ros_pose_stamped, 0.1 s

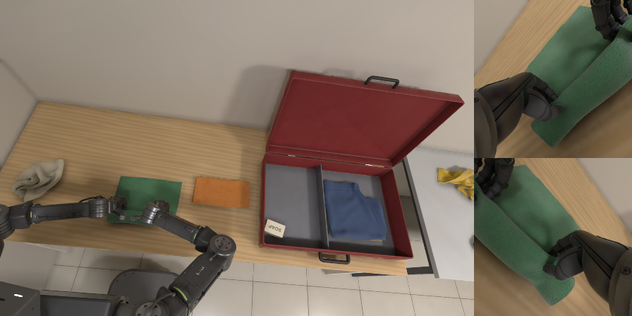R 435 -92 823, -27 -2 -96, 96 8 -28, 14, tips 14 27 104, 18 54 105, 3 53 105, -11 52 103, -24 53 92. L 435 68 822, -28 2 -96, -96 10 28, 12, tips 15 -29 104, 16 -53 105, 3 -53 105, -11 -53 103, -24 -54 92. Base. Camera 180 -328 1965, 45 -7 -89, 7 -99 12
right_pose: {position: {x: 0.4352, y: -0.0925, z: 0.8232}, orientation: {x: -0.669, y: -0.730, z: 0.103, w: 0.094}}
right_gripper: {position: 0.0136}
right_thumb: {thumb_x: 0.0140, thumb_y: 0.0273, thumb_z: 0.1041}
right_index: {index_x: 0.0185, index_y: 0.0537, index_z: 0.1054}
right_middle: {middle_x: 0.0029, middle_y: 0.0534, middle_z: 0.1051}
right_ring: {ring_x: -0.0109, ring_y: 0.0524, ring_z: 0.1028}
right_little: {little_x: -0.0240, little_y: 0.0532, little_z: 0.0921}
left_pose: {position: {x: 0.4353, y: 0.0679, z: 0.8225}, orientation: {x: 0.664, y: -0.734, z: -0.103, w: 0.096}}
left_gripper: {position: 0.0118}
left_thumb: {thumb_x: 0.0145, thumb_y: -0.0286, thumb_z: 0.1039}
left_index: {index_x: 0.0161, index_y: -0.0526, index_z: 0.1053}
left_middle: {middle_x: 0.0034, middle_y: -0.0534, middle_z: 0.1049}
left_ring: {ring_x: -0.0109, ring_y: -0.0535, ring_z: 0.1033}
left_little: {little_x: -0.0242, little_y: -0.0542, little_z: 0.0921}
base: {forward: 0.0000, left: 0.0000, turn_left: 0.000}

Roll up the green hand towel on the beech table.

right_pose: {position: {x: 0.4419, y: -0.0933, z: 0.8223}, orientation: {x: -0.673, y: -0.735, z: 0.061, w: 0.058}}
right_gripper: {position: 0.0271}
right_thumb: {thumb_x: 0.0120, thumb_y: 0.0183, thumb_z: 0.1041}
right_index: {index_x: 0.0168, index_y: 0.0584, index_z: 0.1047}
right_middle: {middle_x: 0.0034, middle_y: 0.0590, middle_z: 0.1051}
right_ring: {ring_x: -0.0109, ring_y: 0.0573, ring_z: 0.1026}
right_little: {little_x: -0.0233, little_y: 0.0585, little_z: 0.0919}
left_pose: {position: {x: 0.4419, y: 0.0682, z: 0.8216}, orientation: {x: 0.669, y: -0.739, z: -0.062, w: 0.054}}
left_gripper: {position: 0.0278}
left_thumb: {thumb_x: 0.0115, thumb_y: -0.0176, thumb_z: 0.1049}
left_index: {index_x: 0.0183, index_y: -0.0587, index_z: 0.1053}
left_middle: {middle_x: 0.0032, middle_y: -0.0589, middle_z: 0.1057}
left_ring: {ring_x: -0.0109, ring_y: -0.0575, ring_z: 0.1023}
left_little: {little_x: -0.0235, little_y: -0.0586, little_z: 0.0920}
base: {forward: -0.0001, left: 0.0000, turn_left: 0.000}
